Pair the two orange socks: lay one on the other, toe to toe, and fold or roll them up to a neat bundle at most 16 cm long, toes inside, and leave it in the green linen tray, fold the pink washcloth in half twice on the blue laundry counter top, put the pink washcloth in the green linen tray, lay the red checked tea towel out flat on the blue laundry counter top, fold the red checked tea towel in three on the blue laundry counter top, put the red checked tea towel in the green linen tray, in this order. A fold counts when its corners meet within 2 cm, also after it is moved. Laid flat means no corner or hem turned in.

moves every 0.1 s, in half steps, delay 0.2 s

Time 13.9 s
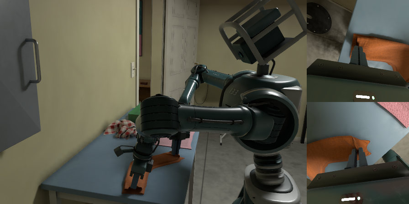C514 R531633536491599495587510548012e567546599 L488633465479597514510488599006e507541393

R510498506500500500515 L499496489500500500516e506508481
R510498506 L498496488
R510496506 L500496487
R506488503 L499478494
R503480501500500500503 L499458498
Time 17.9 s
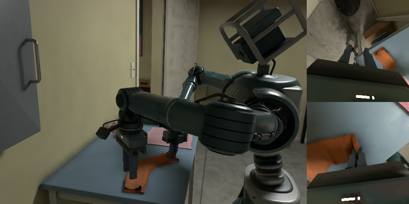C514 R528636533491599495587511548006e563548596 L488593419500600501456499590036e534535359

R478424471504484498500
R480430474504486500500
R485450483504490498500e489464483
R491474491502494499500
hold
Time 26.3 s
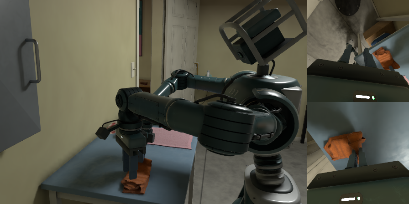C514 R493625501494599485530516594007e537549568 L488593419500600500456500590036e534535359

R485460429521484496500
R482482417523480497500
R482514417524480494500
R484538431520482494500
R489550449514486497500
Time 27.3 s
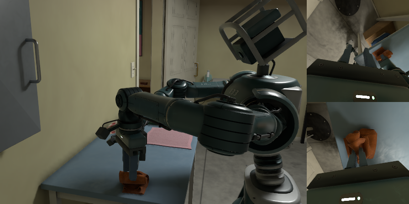C514 R487628471501599514506486599011e529554522 L488593419500600500456500590036e534535359

R499492485500500500514
R496490484
R496486484501500502509
R498472488
R500456491500504500512
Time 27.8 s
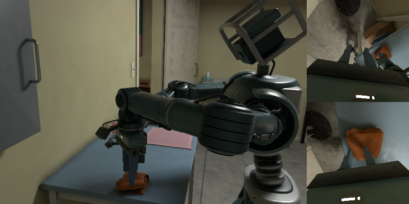C514 R486626467501599514505486599034e529554517 L488593419500600500456500590036e534535359

R501454497496522502500
R500462504497542506512
R502482512497554506500
R504498516497560506510
R507504517495562507500
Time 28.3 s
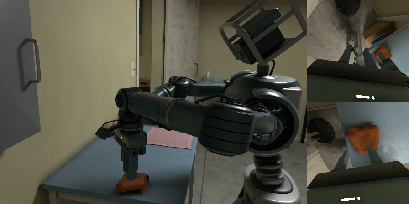C514 R486616465501599512522488597061e529548518 L488593419500600500456500590036e534535359

R505504518494560505509e496486527
R505504518496560505500
R504504516496562505509
R504504516495562503500
R505504518495562503510
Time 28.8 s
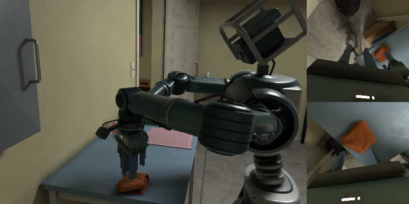C514 R487617470500600508572494569079e529545525 L488593419500600500456499590036e534535359

R505504518495560503500
R504504516496560502509
R506504515496560502500
R506504515496556502504
R504502512496546500500
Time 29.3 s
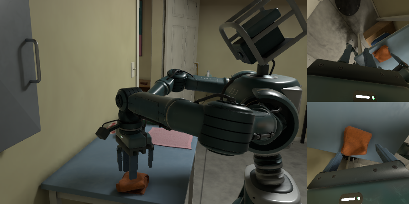C514 R488618474501600503598499517106e529544533 L488593419500600500456500590036e534535359

R503502510497534499500
R501502506498518501500
hold
R500500500500500500500
hold
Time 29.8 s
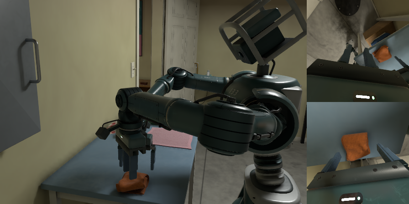C514 R489618477500600500598500480110e529542538 L488593419500600500456500590036e534535359

R498502496
R491512491
R484524486
R484540486
R490550489
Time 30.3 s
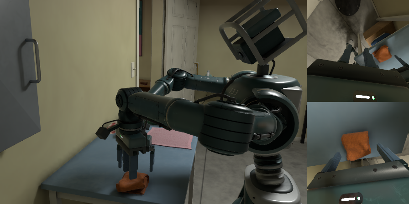C514 R488620476500600500598500480110e529543536 L488593419500600500456500590036e534535359

R495550496
R497544499
R500540500
R500534500
R500520500
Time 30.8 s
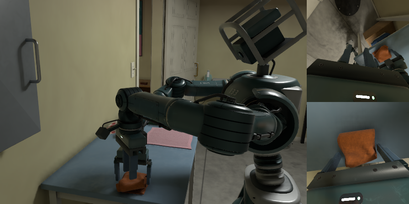C514 R486633474500600500598500480110e528552531 L488593419500600500456500590036e534535359

hold
hold
R500500500500500500460
R500500500500500500460
R500500500500500500460
R500500500500500500460
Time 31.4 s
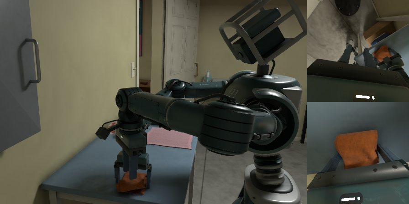C514 R486636474500600500598500480107e528555531 L488593419500600500456500590036e534535359

R500500500500500500490
R500500500500500500490
R500500500500500500490
R500500500500500500490
R500500500500500500490
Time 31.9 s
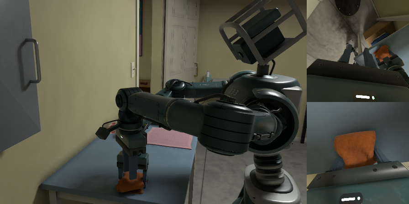C514 R486636474500600500598500480078e528555531 L488593419500600500456500590036e534535359

R500500500500500500490
R500500500500500500490
R500500500500500500490
R500502500500500500490
R500502500500500500490
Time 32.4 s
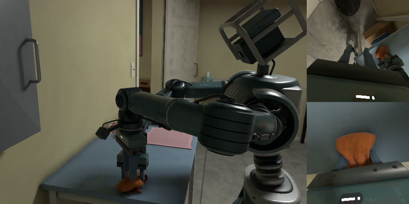C514 R486636474501600500598499480054e528555531 L488593419500600500456500590036e534535359

R500502500500500500490
R500502500500500500490
R500502500500500500490
R500502500500500500490
R500502500500500500490
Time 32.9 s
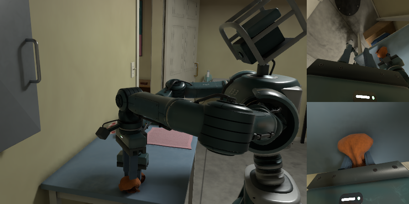C514 R486636474500600500598500480031e528555531 L488593419500600500456500590036e534535359

R500502500500500500490
R500502500500500500490
R500502500500500500490
R500492500500500500490
R500472500500500500490
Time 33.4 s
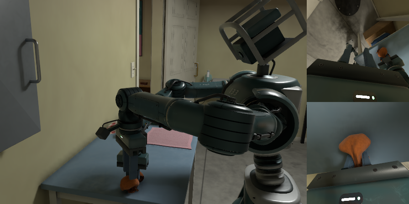C514 R486636474500600500598500480020e528555531 L488593419500600500456500590036e534535359

R500448500
R500428500
R500414500
R500408500
R500406500e507442501
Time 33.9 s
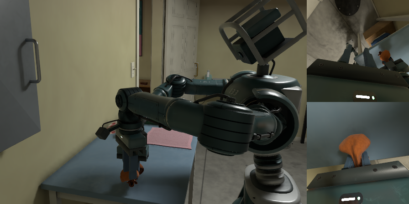C514 R486626474500600500598500480019e528548532 L488593419500600500456500590036e534535359

R500406500e510446502
R500410500e510454502
R498414501
R498424501
R500444500
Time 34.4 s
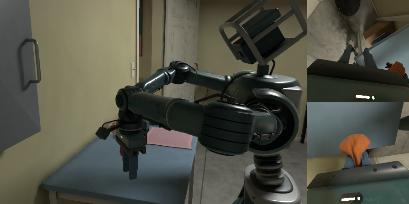C514 R486600474500600500598500480019e530534534 L488593419500600500456500590036e534535359

R500466500
R500486500
hold
hold
hold
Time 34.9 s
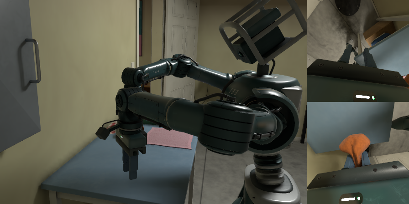C514 R486586474500600500598500480019e532528533 L488593419500600500456500590036e534535359

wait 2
B500499500
B500498500
B499496501
B499495501
B499494501
B499493501
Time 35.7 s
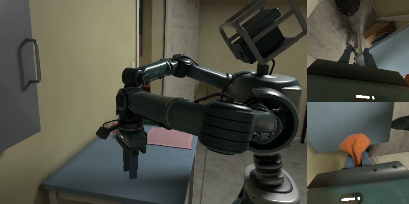C514 R486587475500600500598499480019e532528534 L489593420500600500456500590036e535535360

B499492502
B499491502
B498490502
B498490502
B499490502
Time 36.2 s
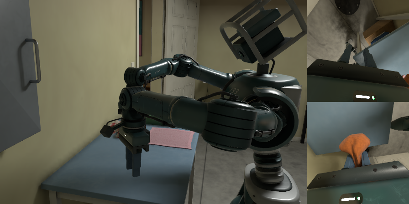C514 R488587478500600500598500480019e534528538 L491593423500600500455499590036e537535364

B499490501
B498490501
B498491502
B499491502
B499492502
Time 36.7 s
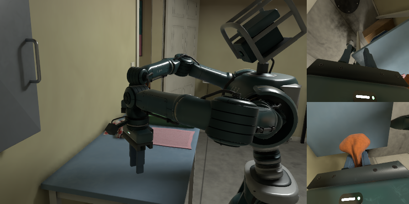C514 R490587483500600500598499481019e535528542 L493593428500600500455500589036e540535368

B499493501
B499493501
B499494501
B499496501
B499497501
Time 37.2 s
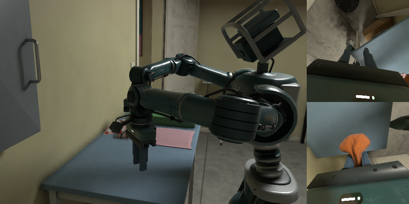C514 R492587486500600500598500481019e537528546 L495593431500600500454499589036e542535372

hold
hold
B500499500
B500497500
B500496500
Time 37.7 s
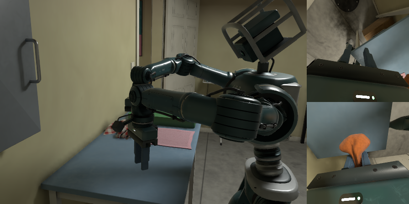C514 R492586487500600500598500482019e537528547 L496593432500600500454500589036e543535373

B499495501
B499494501
B499493502
B499492502
B499491502
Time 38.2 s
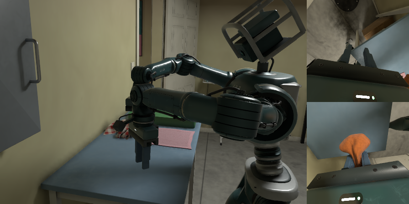C514 R493587489500600500598500482019e538528549 L497593434500600500454499589036e544535375

B498490501
B498490501
B498490502
B499490502
B499490502
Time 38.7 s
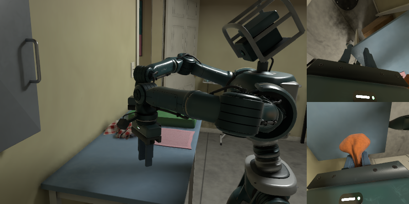C514 R495587493500600500598500483019e539528554 L499593438500600500453500588036e547535380

B499491502
B498492502
B498492501
B499493501
B500494501
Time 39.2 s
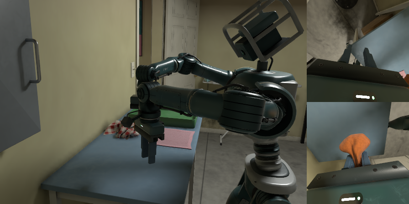C514 R497587497500600500599500483019e541528558 L501593442500600500453500588036e549535384

B499495501
B499496501
B500497501
hold
hold
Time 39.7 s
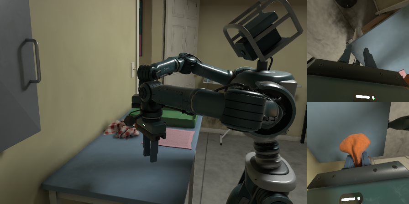C514 R498587500500600500599500484019e542528561 L503593445500600500452500588036e551535387

B499499500
B499497500
B499495501
B499494501
B499493501
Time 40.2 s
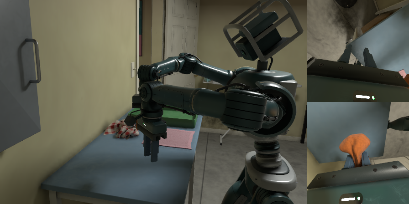C514 R498587500500600500599500484019e542528562 L503593445500600501452499588036e551535388

B499492501
B499492502
B499491502
B499490502
B498490502
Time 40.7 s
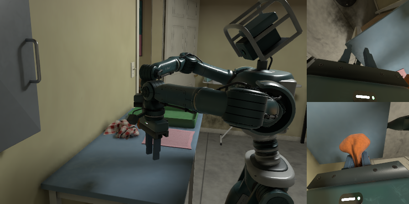C514 R500587504500600500599500484019e543528565 L505593449500600500452500588036e553535391

B498490502
B498490502
B499491501
B499491501
B499492502
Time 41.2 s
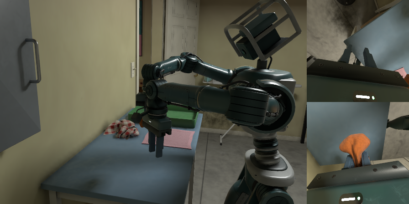C514 R502586508500600500599500485019e544528570 L507593453500600500451499587036e556535396

B499492502
B499493501
B499495501
R500500500500498500500 B499496501
B499497500
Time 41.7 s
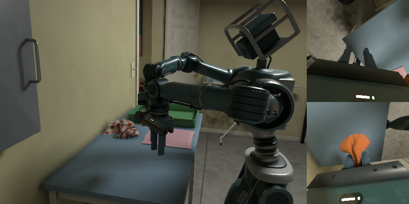C514 R503587512500600500599500485019e546528574 L509593457500600500451500587036e558535400

hold
hold
B500499501
B500497501
B500495501
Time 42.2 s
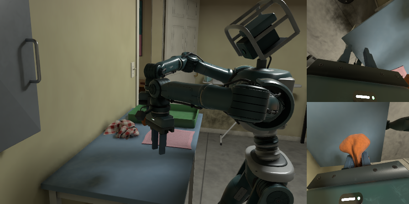C514 R504587513500600500599500486019e546528575 L509593458500600500451500587036e559535401

B499494501
B499493501
B499492501
B498491502
B498491502
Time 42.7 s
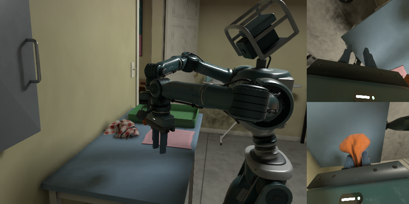C514 R504587515500600500599500486019e547528577 L510593460500600500450499587036e560535403

B499490502
B499490502
R498500501 B498490502
B498491501
B499491501
